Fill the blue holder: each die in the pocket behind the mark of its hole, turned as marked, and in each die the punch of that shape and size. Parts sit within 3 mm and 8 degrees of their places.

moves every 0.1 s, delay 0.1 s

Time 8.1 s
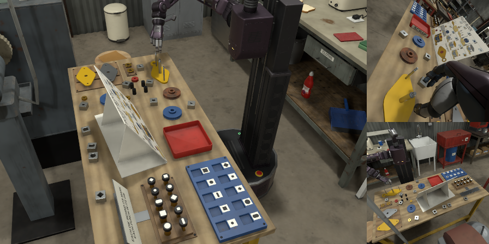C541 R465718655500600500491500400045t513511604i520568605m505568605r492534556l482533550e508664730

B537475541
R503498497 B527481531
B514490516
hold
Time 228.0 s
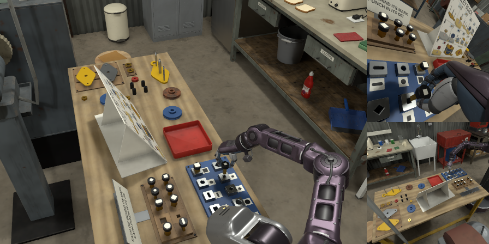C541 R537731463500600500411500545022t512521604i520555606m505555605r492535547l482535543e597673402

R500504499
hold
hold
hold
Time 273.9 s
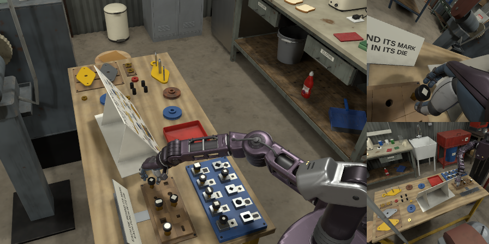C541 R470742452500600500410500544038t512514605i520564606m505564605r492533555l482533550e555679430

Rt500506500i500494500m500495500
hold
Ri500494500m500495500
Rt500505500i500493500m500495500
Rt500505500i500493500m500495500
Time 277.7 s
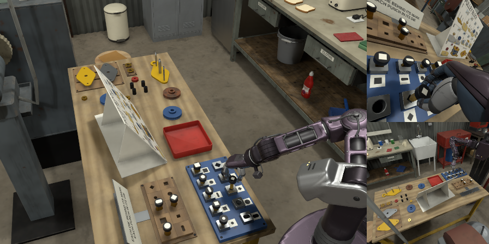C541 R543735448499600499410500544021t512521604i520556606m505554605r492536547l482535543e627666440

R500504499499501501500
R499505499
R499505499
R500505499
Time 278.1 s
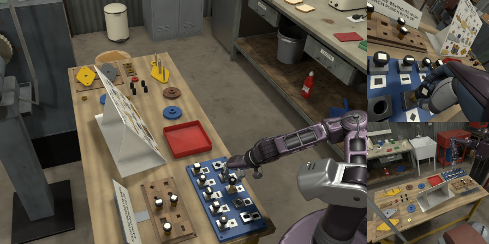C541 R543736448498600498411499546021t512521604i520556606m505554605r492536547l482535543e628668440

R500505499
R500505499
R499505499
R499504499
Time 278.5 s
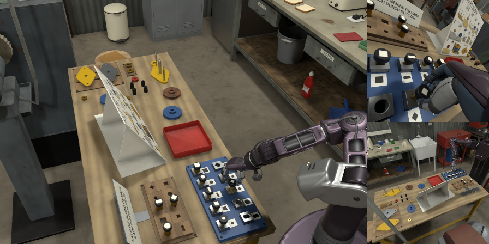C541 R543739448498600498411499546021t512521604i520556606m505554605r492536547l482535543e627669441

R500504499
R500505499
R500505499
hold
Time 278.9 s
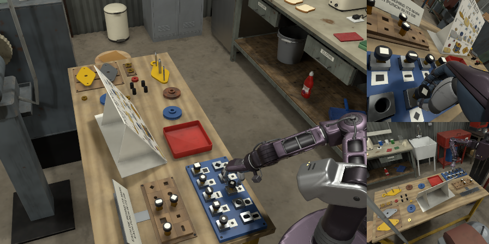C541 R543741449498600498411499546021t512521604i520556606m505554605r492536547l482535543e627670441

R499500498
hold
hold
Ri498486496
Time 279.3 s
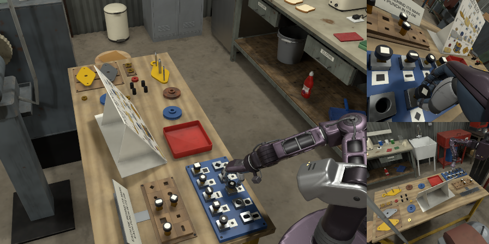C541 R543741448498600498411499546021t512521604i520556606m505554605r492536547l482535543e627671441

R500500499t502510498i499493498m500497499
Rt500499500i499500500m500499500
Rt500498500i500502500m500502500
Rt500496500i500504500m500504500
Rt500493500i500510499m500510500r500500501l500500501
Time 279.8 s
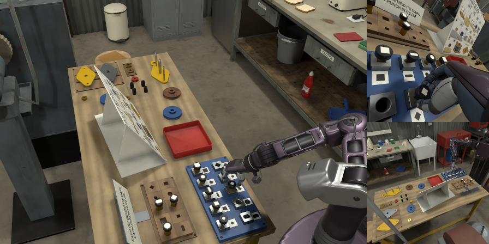C541 R543741448498600498411499546024t512519605i520557606m505554605r492536547l482535543e627671441

Rt501493500m500509500r500497503l500500503
R499500499t501497500i500505499r500499505l500499503
Rt501500500m501502500r500499503l501498505
Rt500502500i500499500r500500502l500499503
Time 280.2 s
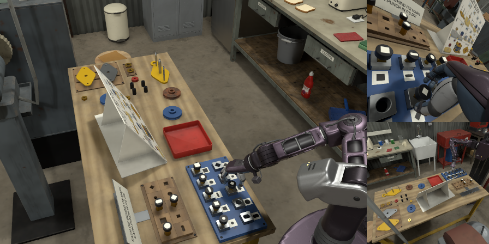C541 R543741448498600498411499546040t512513605i520566605m505564605r492534551l482535546e627671441

Ri500499500r500501503
R499495499t500501500l500500501
R497487498r500500503
R489481496501502500500
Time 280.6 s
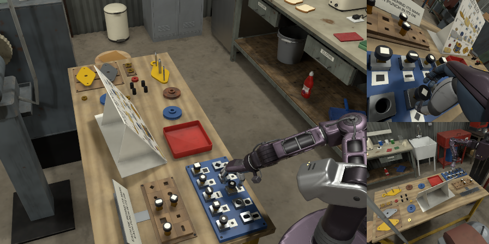C541 R543740448498600498411499546038t512514605i520565605m506564605r492535554l482534548e627671441

R478479493501504500500l500500501e481488505
R466482489500507500500e466487508
R455487487500509499500
R449493485501510499500l501499501
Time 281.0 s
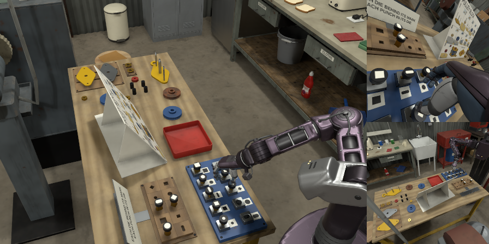C541 R533733445498600498414499551038t512514605i520565605m506564605r492534555l482534549e620666443

R446496484501511499500
R446497483501512500500e437499499
R446496483501512500500e437499494
R449497483501511500500e440498489
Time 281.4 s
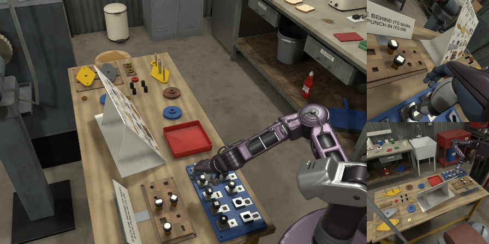C541 R513732440499600499423500564038t512514605i520565605m506564605r492534555l482533550e596665444

R453498484501510500500
R460502487501508500500
R469508490500506500500
R479512493500504500500
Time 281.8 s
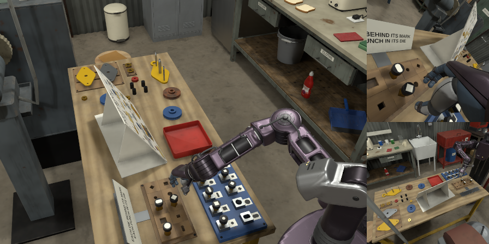C541 R496731435500600500431500573038t512514605i520565605m506564605r492534555l482533550e574666439

R489512496
R496509497
hold
hold
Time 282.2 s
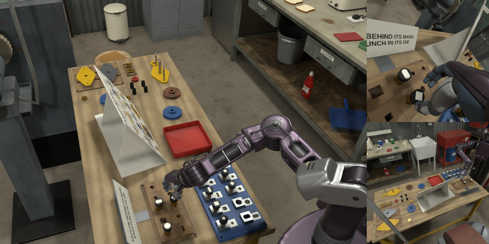C541 R491736433500600500434500575038t512514605i520565605m506564605r492534555l482533550e568670437

hold
R501506500
R502512500501500499500
R502515500
R500512499
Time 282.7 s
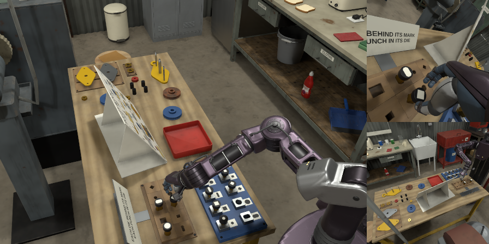C541 R491739433500600500434500575038t512514605i520565605m506564605r492534555l482533550e567671437

R500507498
hold
hold
hold
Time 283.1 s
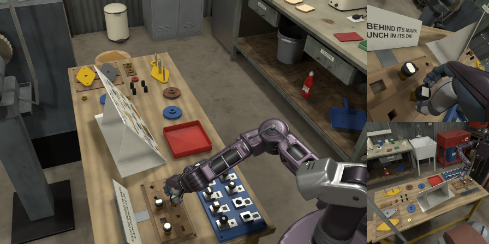C541 R491742433501600500434500575038t512514605i520565605m506564605r492534555l482533550e567674437

Rt500505500i500495500m500496500
hold
Rt500505500i500495500m500496500
Rt500505500i500495500m500496500
Rt500505500i500495500m500496500
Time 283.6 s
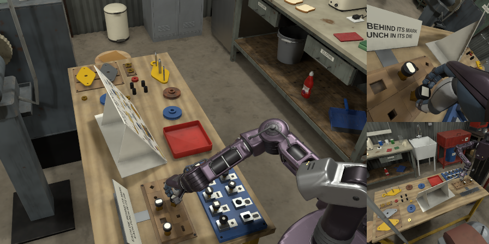C541 R491742433501600500434500575029t513519605i520560605m506560605r492534555l482533550e567673437

Rt500502500i500495500m500496500
Rt500499500i499500500m500496501
R499500499m500496501
Rt500503500i499499500m499500500
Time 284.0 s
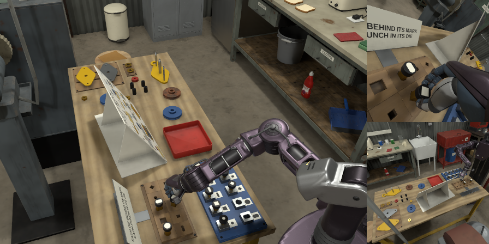C541 R491742433501600500434500575025t512519605i520557606m506556605r492534555l482533550e567673437

Rt501511498i500495499m500498498l500500499
Rt501516496i500492498m500496497r500500497l500500498
R500500499t501513497
R500495499t501514496i499492498m500494498l501500498
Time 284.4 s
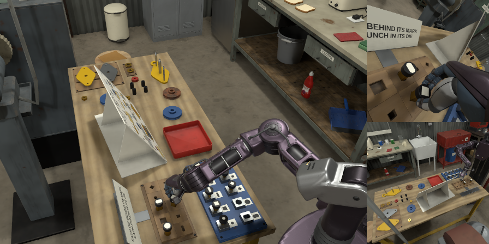C541 R491742433501600500434500575023t512521605i520557606m505556605r492534555l482533549e567674437

R501486499r500500498l501500498e502488500
R503474502t502514496i498492498r500500498e506480501
R507464506t502515496i498491498r500500498l500500498e512477503
R514461514t502516496m499493498r500500498l500500498e524476507
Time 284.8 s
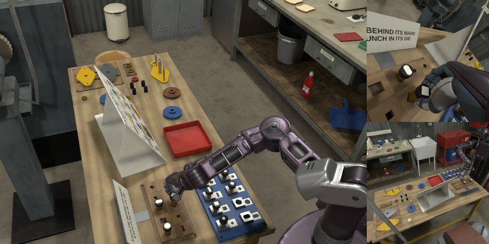C541 R492737433501600500434500575022t512522604i520557605m506555605r492534552l483533547e568670437

R524466524t502517495i499489497m499493497r500500498e532479509
R532475532t502518495m499492497r500500498l500500498e541485511
R537483538r500501498l500501498e545491511
R539489540i498489497e546495509
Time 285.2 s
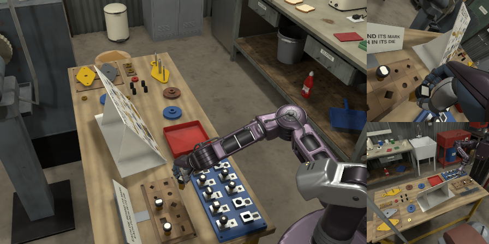C541 R500725442500600500434500575022t512522605i520557606m505555605r492534549l482533545e579662441

R540495541500500500500e546499507
R540500541
R540503541m501494498r499501499l500501500
R538507539
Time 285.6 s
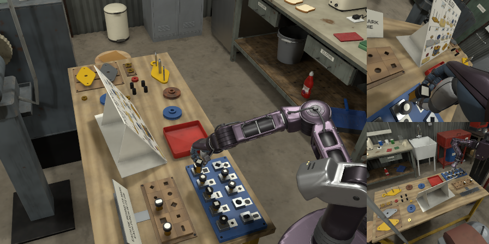C541 R514722457500600500434500575021t512522605i520557606m504554605r492534548l482534543e597661444

R536511536
R529516529e522510500
R522520522e514509500
R513520513
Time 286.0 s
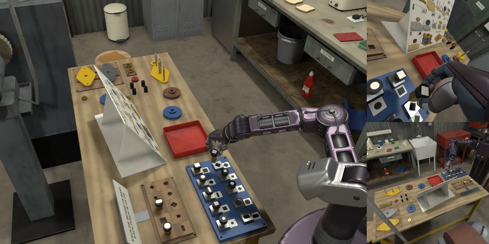C541 R530727474500600500434500575022t512522605i520557606m506555605r491535547l482535543e610666444

R506517505
R502511501
R500504499
hold
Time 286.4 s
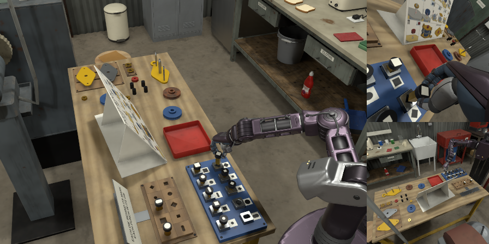C541 R533734478500600500434500575022t512522605i520557606m506555605r491535547l482535543e611669445

hold
hold
R500499498500500501500
R501500497500500502500
R501501497500500503500t503518494r500501499l500500499
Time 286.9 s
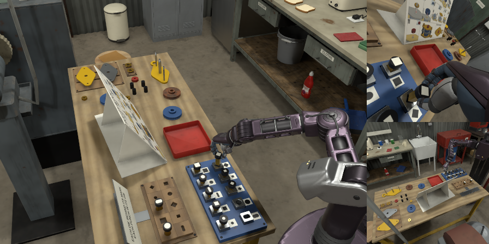C541 R533734478500600500434500575022t512522605i520557606m506555605r491535547l482535543e611669445

R501503498
R500504499
R500505499
R499504499
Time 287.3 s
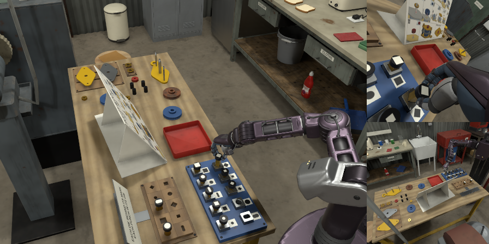C541 R533736477497600500434498575021t513522604i520557606m506555605r491536547l482535542e613671444

R500504498
R500504498
R500505498
R499505499
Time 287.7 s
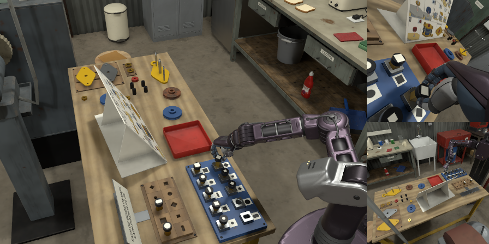C541 R533738477497600500434498575022t513522604i520557606m506555605r491536546l482535542e612672445

R499505499
R500504498
R500504498
R500503498
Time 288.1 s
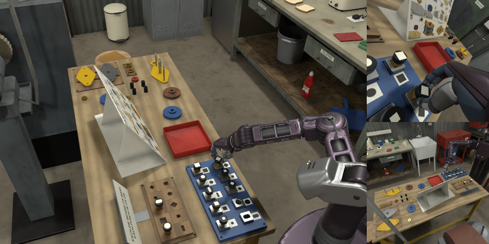C541 R533740477497600500434498575022t513522604i520557606m506555605r491536546l482535542e612673445

hold
Rt502517495i498488496
hold
hold
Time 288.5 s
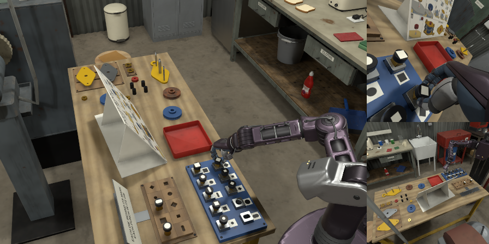C541 R533741477497600500434498575022t513522604i520557606m506555605r491536546l482535542e612674445

R500500499t501509498i499494499m500497499
Rt500501500i500500501m500500501
Rt500498500i500502500m500502500
Rt500496500i500504500m500504500
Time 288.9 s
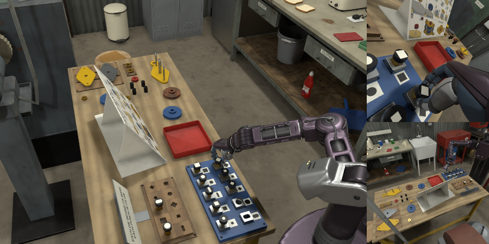C541 R533741477497600500434498575024t513521605i520558606m506555605r491536546l482535542e612674445

Rt500493499i500507499m500509499r500500501l500500501
Rt500494500m500509500r500498505l500499502
Rt500496500i500503500m500506500r500499504l501498505
Rt500499500m500501500r500498506l501499503
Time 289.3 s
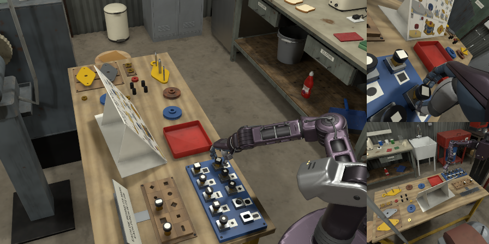C541 R533741477497600500434498575036t513515604i520564605m506563605r491536548l481535543e612674445

Rl500500502
Rr500499504l500500501
R499494497r500500502l500500501
R497485495l500500501
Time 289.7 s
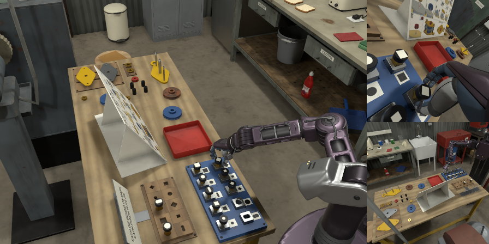C541 R533741477497600500434498575038t513514604i520564606m506564605r492533554l482533547e612674445

R492479487501499500500r500500501l500500501
R484478476501497500500l500500501e493487500
R476483464500495499500l500500501e487486500
R470489455500493499500l501500501e479490501
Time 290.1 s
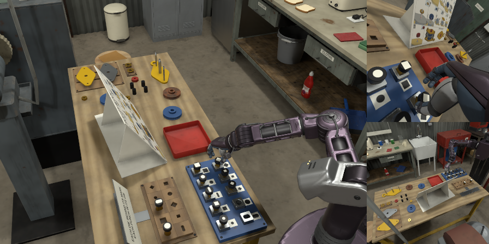C541 R529734471497600501432497573038t513514604i520564606m506564605r492533555l482533548e611671445

R468495450500492499500l501500501e475495501
R467497448500492500500e472498501
R466498448499492499500l500500501e466497499
R466498448499491499500
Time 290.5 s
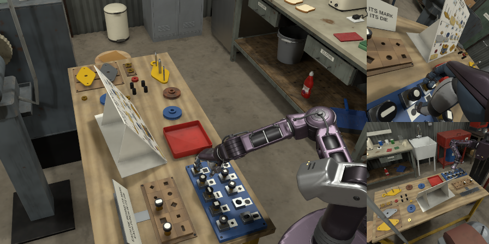C541 R517732452498600501425498566038t513514604i520564606m506564605r492533555l482533549e602668445

R467498449500491499500
R467497449500491500500
R467498449500491500500e458499491
R467498448500491500500e457497488
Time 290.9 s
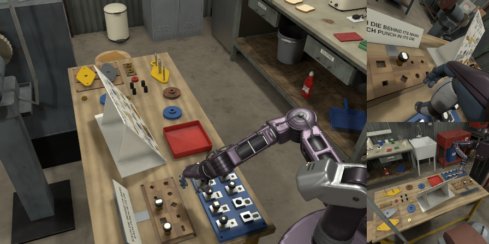C541 R504731432499600500417499556038t513514604i520564606m506564605r492533555l482533550e587667443

R468498450500492499500e456499485
R469499451500493500500e458500483
R473502458500494500500
R478508465500495500500
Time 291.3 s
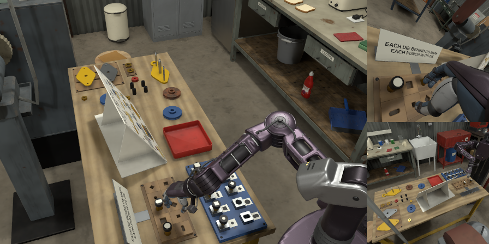C541 R492731413500600500412500547038t513514604i520564606m506564605r492533555l482533550e570667438

R485512476500497500500
R492513487500498500500
R497510495
hold
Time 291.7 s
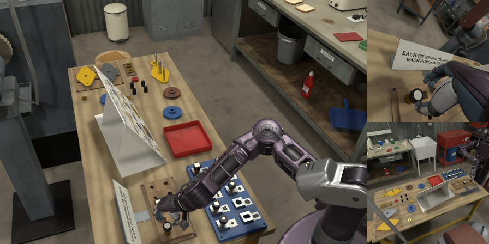C541 R487735405501600500410500544038t513514604i520564606m506564605r492533555l482533550e560670433

hold
hold
R500506500
R500512501500501500500
R500515501
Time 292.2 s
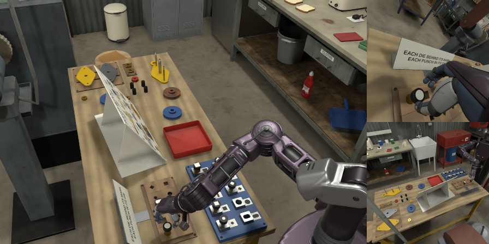C541 R486737405500600500410500543038t513514604i520564606m506564605r492533555l482533550e560672433

R500512500
R500507499
hold
hold
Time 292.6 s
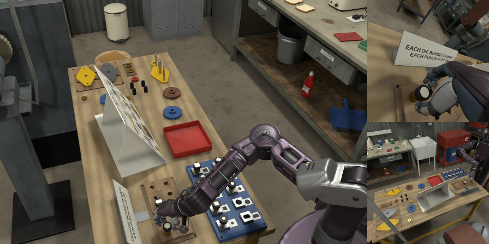C541 R486742405500600500410500544038t513514604i520564606m506564605r492533555l482533550e560675433

hold
Rt500505500i500494499m500496500
hold
Ri500494499m500496500
Rt500504500i500496500m500496500
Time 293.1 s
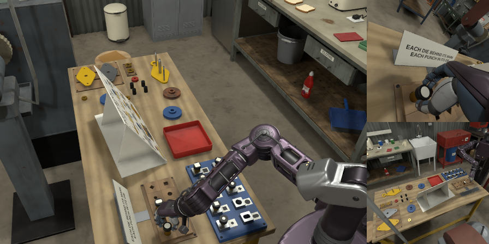C541 R486742405500600500410500544030t513518604i520559605m506561605r492533555l482533550e560675433

R500500499i500496500m500496500
Rt500499500m500496500
Ri500501500m500496500
Rm500496500
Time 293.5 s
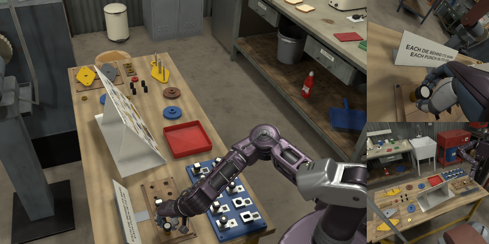C541 R486742405500600500410500544026t513519604i520557605m506557605r492533555l482533550e560675433

Rm500495500
Rt500504500i500498500m500499500
R500495499t501509499i499495500m500498499r500501498l500500499
R501487499i499495499r500500497l501500498
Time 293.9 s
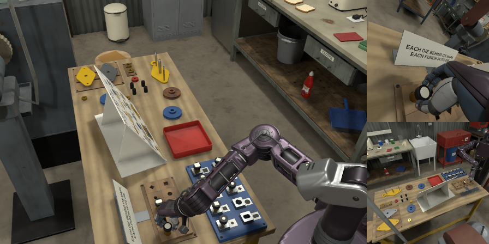C541 R486742405500600500410500544025t513518604i520557605m506554606r492533555l482533550e560675433

R504476500t500508498m499496498e505482502
R508467502t500509498i499495498m499496498r500500498l501500498e512474505
R517463507t500511498i499494499m499495498r500500498l500500498e520472508
R528467512t501512497i499493498m500495498r500500498e532474513
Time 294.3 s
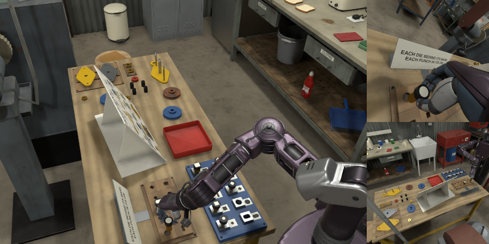C541 R488734406500600500410500544023t513520604i520557605m505554605r492534553l483533548e562670434

R539474516t501514497i499492498m500494498r500500498l500500498e540480515
R546483519t501516495i499491497m500493497r500500498e549487517
R550489521500500500500r500500498l500501498e555492516
R551493522t501517495i499489497m500492497r500500498e559494513
